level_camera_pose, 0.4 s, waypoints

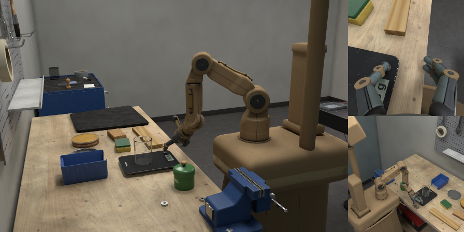R -14 541 1369, -35 69 63, 85 -5 53, 66, tips 0 -41 120, 10 40 121, -10 40 120. Camera 580, -1 29 96, 100 2 0
R496635592465569563585495553066t500500500i500500500m500500500

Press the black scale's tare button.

R497637592465569563585495553067
